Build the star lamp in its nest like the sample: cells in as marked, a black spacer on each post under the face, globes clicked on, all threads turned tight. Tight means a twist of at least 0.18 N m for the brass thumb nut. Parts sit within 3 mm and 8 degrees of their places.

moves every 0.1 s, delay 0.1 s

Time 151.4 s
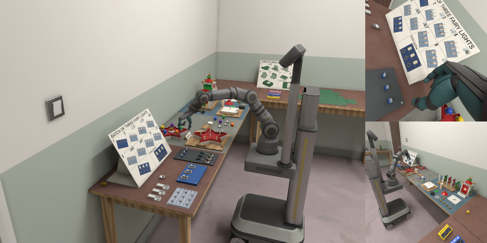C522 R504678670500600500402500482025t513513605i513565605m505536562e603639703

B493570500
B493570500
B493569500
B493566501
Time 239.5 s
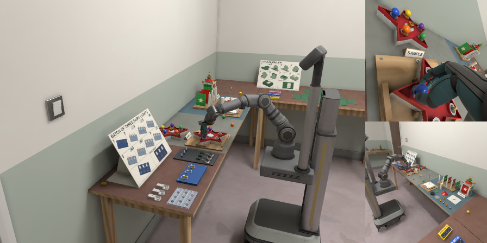C522 R536699698500600499473501596016t513524604i520552605m503553604e621642695

hold
hold
hold
R500506501
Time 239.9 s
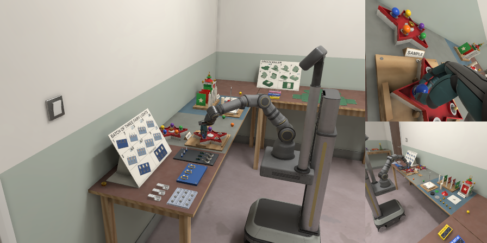C522 R536700698499600499473501596016t513524603i520552605m503552604e620642695

R500500501t503524491i498488496m501489496
R500499501t501509498i499496499m501496499
Rt500499500i500501500m500500499
Rm499501499
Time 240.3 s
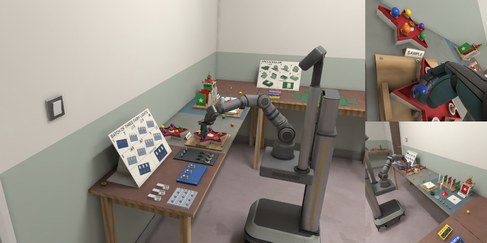C522 R536699698501600499473501596017t513523604i521553605m504553605e620642695

Rt500498500i500501500m499501500
Rt500498500i500502500m500502500
Rt500495500i500507500m500506500
Ri499508500m501506501
Rt500497500i499506500m501505501
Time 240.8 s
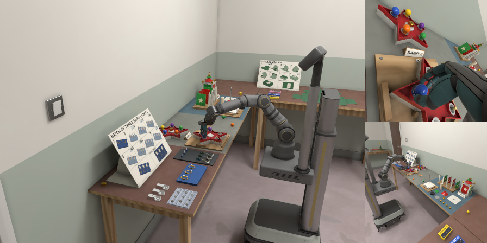C522 R536699698501600499473501596024t513520604i521556605m503556604e620642695

Rm502502501
R500497501t500498500i500503500m501504500
R501486505t500498501
R504476512
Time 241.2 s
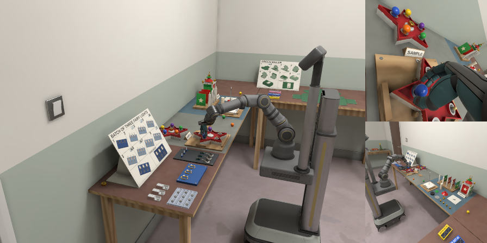C522 R536699698501600499473501596033t513517604i520562605m505561605e620642695

R512477530
R520486548500501500500
R525496561
R527501566500502500500
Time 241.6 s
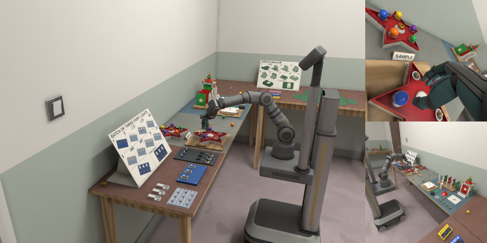C522 R540692708501600499473501596037t513515605i520564605m505564605e626638698

R528504567500502500500
R528505567500502500500
R527505567500502500500
R527504567501503500500
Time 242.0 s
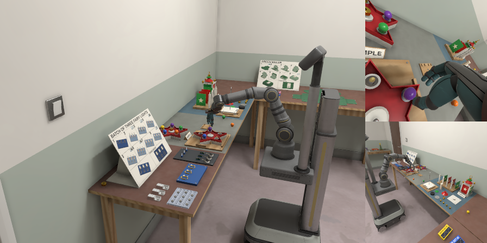C522 R550693733501600499475502597037t513515605i520564605m505564605e636633703

R527504567501503500500
R528504567501503500500
R528505567
R528505567500502500500
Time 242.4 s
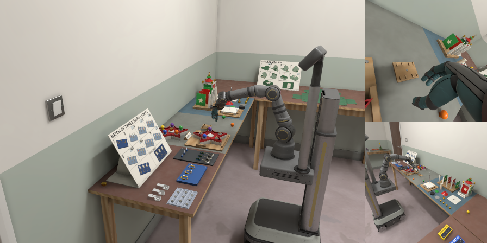C522 R560694758500600499479501598037t513515605i520564605m505564605e640633707

R527505567500502500500e502505523
R527505567501503500500
R526505565
R525504561501502501500
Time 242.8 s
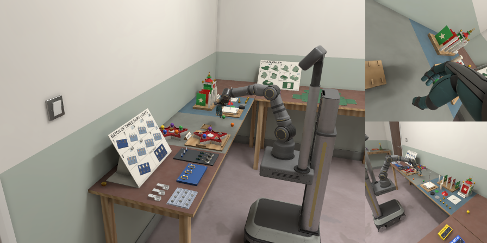C522 R570696784501600499481501598037t513515605i520564605m505564605e640634715

R522503554
R519503546
R515503536
R511502527
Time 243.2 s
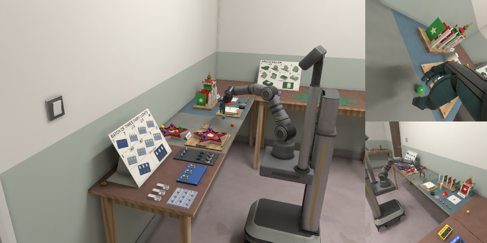C522 R578698805500600499483501599037t513515605i520564605m505564605e640639724

R506501515
hold
hold
hold
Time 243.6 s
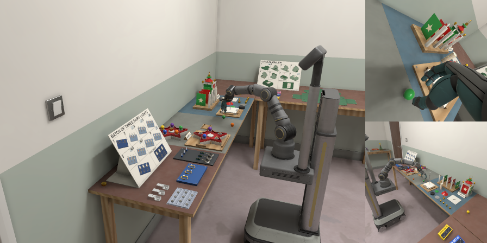C522 R581699812500600500483500599037t513515605i520564605m505564605e640641728

hold
hold
R499500499
hold
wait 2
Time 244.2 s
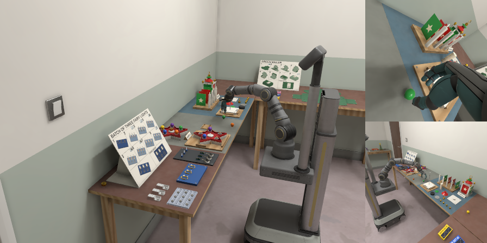C522 R581699812500600500483500599037t513515605i520564605m505564605e639641728

R500511500
R500523500500500499500
R500529500
R500526500
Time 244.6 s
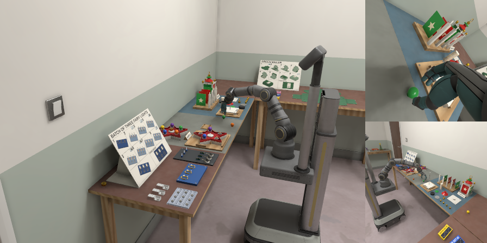C522 R581704812500600500483500599037t513515605i520564605m505564605e639642728

R500516500
R500507500
hold
Rt500504500i500497500m500498500
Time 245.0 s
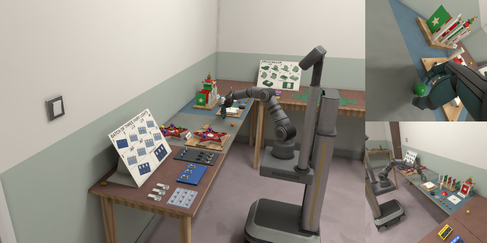C522 R581710812501600500483500599037t513515605i520564605m505564605e638643729

Rt500506500i500495500m500496500
Rt500506500m500496500
Rt500506499i500495500m500496500
Rt500505500i500495500m500496500
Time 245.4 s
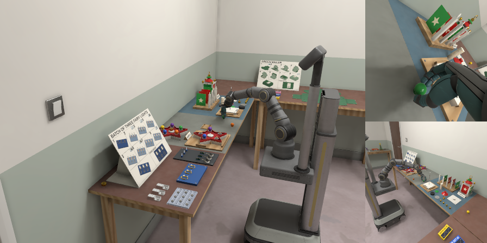C522 R581710812501600500483500599027t513520605i520560605m505561605e638643729

Rt500505500i500495500m500496500
Ri500495500m501496500
Rt500499500i499500500m501496500
Ri500501500m500496501
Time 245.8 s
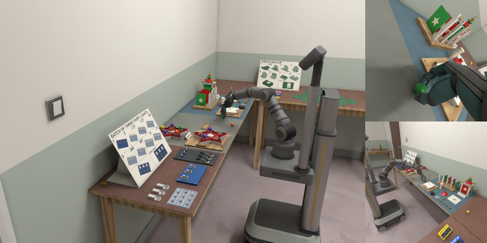C522 R581709812501600500483500599020t513523605i521556606m505556605e638643729

Rt500505499i499497500m500499500
Rt501513497i499493499m500498499
Rt501514496i499493498m500498498
Rt501514496m500496498
Ri499493498m499495498
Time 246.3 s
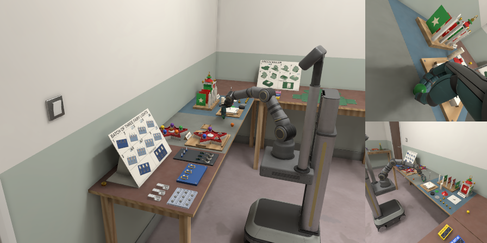C522 R581709812501600500483500599018t512525605i520555606m506555605e638643729

Ri499492498
Rt502513496
hold
Rt502514496m500495498
Ri499491498m500494498
hold
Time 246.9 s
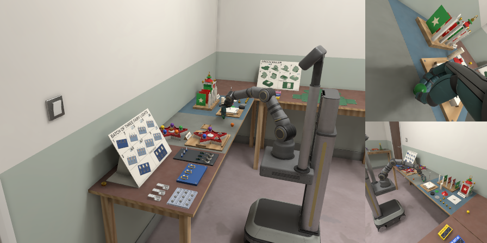C522 R581709812501600500483500599017t512526604i520555606m505555605e638643729

R500501501
Rt502515495i498491497
hold
Rt502517494i498490496m500494497
hold
Ri499490497
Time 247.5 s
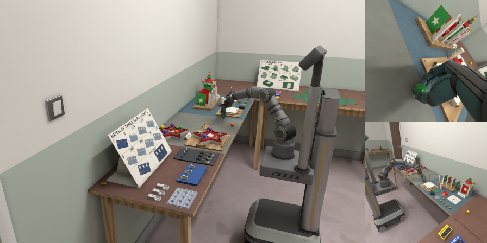C522 R581709812500600500483500599016t512525604i520555605m505554605e638643729

R500493500
R499480499
R497468490500501500500
R494463474500502500500
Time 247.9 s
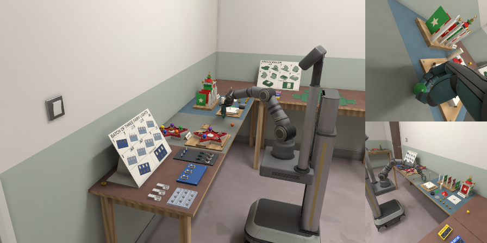C522 R581707812501600500483500599016t512526604i521555605m505554604e638642729

R491468455500503500500
R488479442500504500500
R487489435500504500500
R486494432500505500500
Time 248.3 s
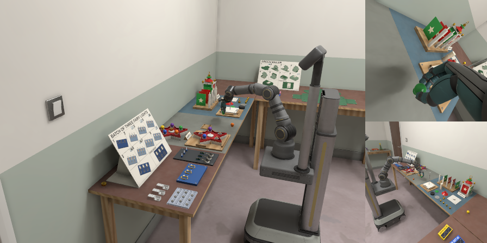C522 R578695797500600500487500599016t512526604i521555605m505554604e641636718

R486495432499505500500
R486495432499505500500
R486494432499505500500
R486494431500505499500
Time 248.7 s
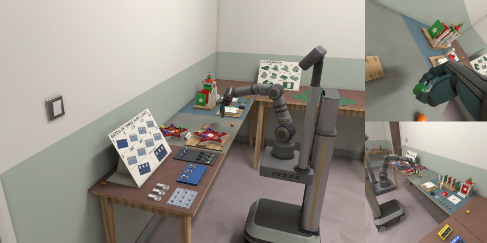C522 R573693771500600500493500600016t512526604i521555605m505554604e644631707

R485495431500505499500
R486495432499505499500
R486495434499505500500t503516495i497489497
R487495436499504500500
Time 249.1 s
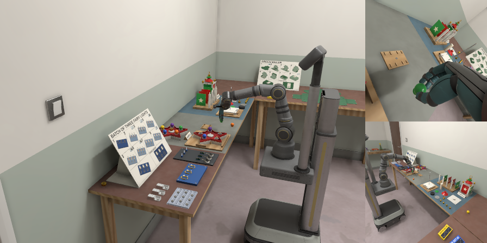C522 R568691745500600501499499600016t512526604i521555605m505554604e646629700

R488496442
R489498450499502500500e490503499
R492502461
R494507474
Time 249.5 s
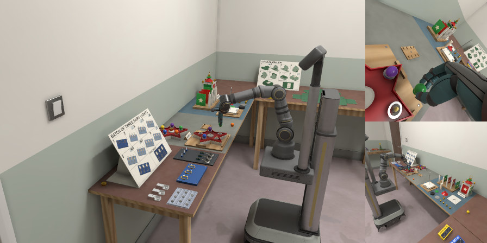C522 R564689722500600500503500600016t513526604i520555606m505554604e643630698

R497509485
hold
hold
hold
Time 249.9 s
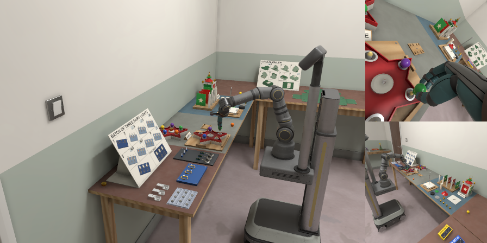C522 R562692715500600500504500600016t513526604i520555606m505554604e641631698

hold
hold
hold
R500499501
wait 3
R500501501
R500503501
R500505501
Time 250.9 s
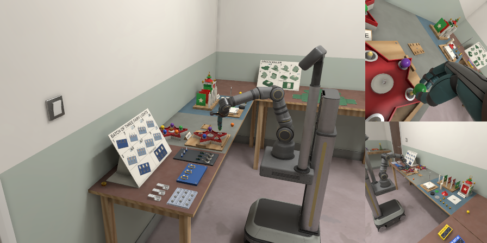C522 R563692715500600500504500600016t513526604i520555606m505554604e641631698

R500505501
R500505501
R500505501
R500506501
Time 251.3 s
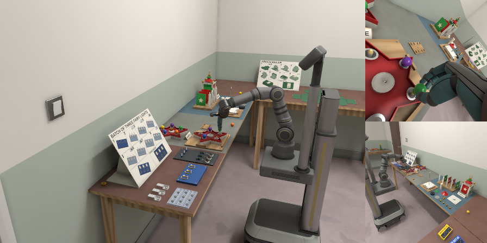C522 R563694715500600500504500600016t513526604i520555606m505554604e641631698

R500506500
R500506500
R500506500
R500506501i498488496m501494498
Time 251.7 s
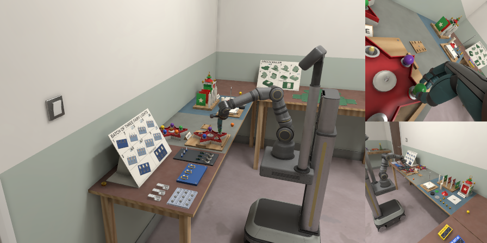C522 R563697715500600500504500600016t513526604i520555606m505554604e640631698

R500506501
R500505501
hold
hold
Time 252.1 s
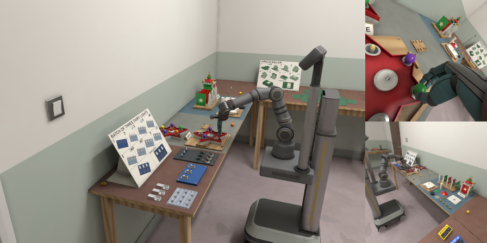C522 R562698715500600500504500600016t513526604i520555605m506555605e640631698

R500504501t503520493i498487495m500492497
R500506501t504529487i497482493m499488495
R500507501t505531486m499487495
R500509501i497482493
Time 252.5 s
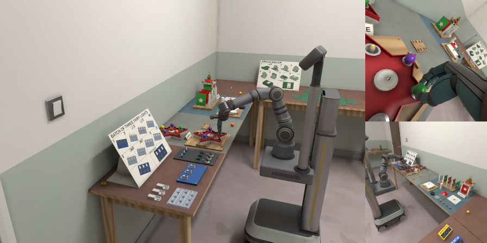C522 R562698715499600500504500600015t512526604i520554605m505554604e640631698

R500510501m500487494
R500512501t504531485i497484494
R500513501
R500514501
R499514501
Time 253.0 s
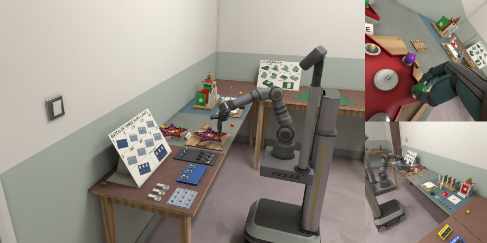C522 R563699715499600500504500600015t512526604i522554605m505554604e639631698

hold
R500512501
hold
hold
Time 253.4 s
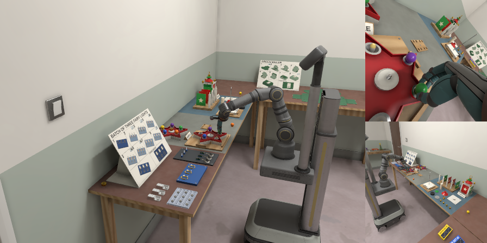C522 R563699715499600500504500600015t511526604i522554605m505554604e639631698

R500505501
R500500501t504525490i497488496m499490496
R500499501t501509498i499496499m500496499
R500500502500500499500t500499500i500501500m500500499
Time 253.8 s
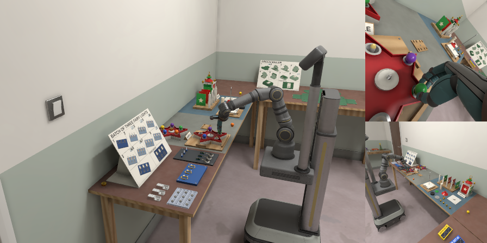C522 R562699715500600500504500600015t511526604i522554605m505555604e639631698

Rt500498500i500501500m500501499
Rt500498500i500502500m500502500
Rt500498500i500502500m500503500
Rt501494500i500506500m500506501
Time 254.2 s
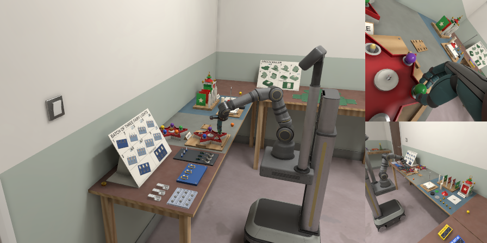C522 R562699715500600500504500600020t511523604i522556605m505556604e639631698

Rt501493500i499505500m500506501
Rt502494500m500503501
Rt501498500
R501498501t501498500i499503500m500502500
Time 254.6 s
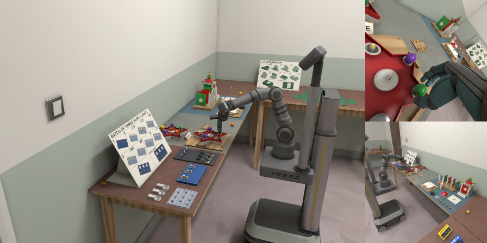C522 R562699715500600500504500600032t512517604i521561605m505561605e639631698

R502488504t500498500m500503500
R506478511
R514480527
R522489543500499500500
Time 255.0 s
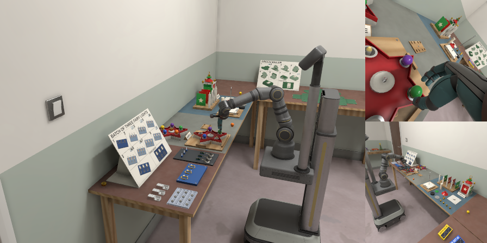C522 R563695717500600500504500600036t512515604i520564605m505564605e641631698

R528499556
R531505560500498500500
R532508561
R532508561501498500500
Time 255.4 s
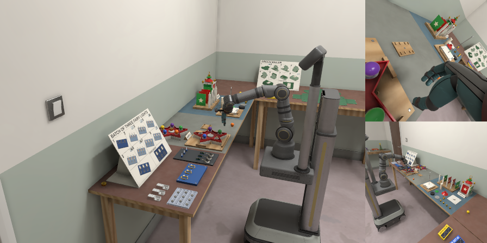C522 R573693735500600500503500600037t512515604i520564605m505564605e650628697

R531508559501498500500
R530507556
R526507549500499500500
R521506541
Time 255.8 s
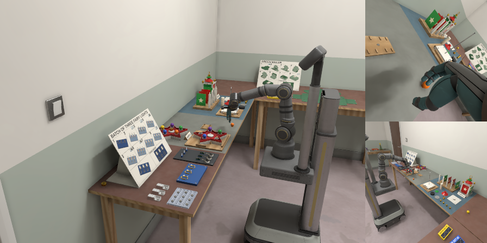C522 R584696758500600500500500600037t512515604i520564605m505564605e654628698

R516504532
R512503524
R507502514
R503501506
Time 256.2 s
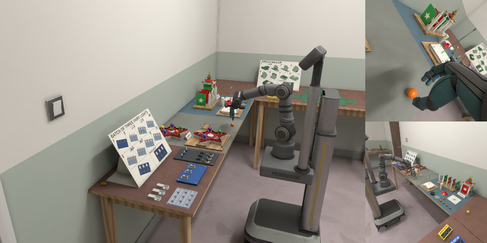C522 R591698771500600500500500600037t512515604i520564605m505564605e654628700

hold
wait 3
R499500500
R499500499
hold
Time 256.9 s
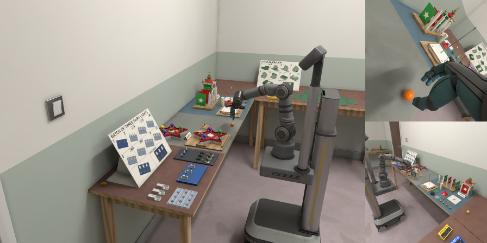C522 R592698772500600500500500600037t512515604i520564605m505564605e654628700

hold
hold
R499508501
R500516500
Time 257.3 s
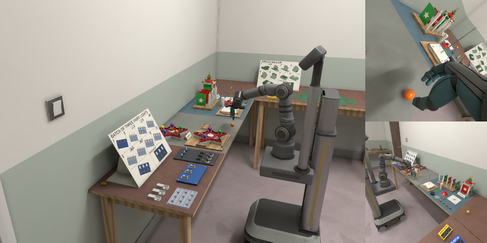C522 R592698772500600500500500600037t512515604i520564605m505564605e654628700

R500522500
R500522500
R500520501
R500517501
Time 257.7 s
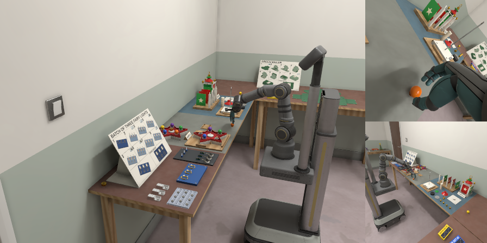C522 R592706772500600500500500600037t512515604i520564605m505564605e652628702

R500511500
hold
hold
Rt500503500i500497500m500498500
Rt500505500i500495500m500496500
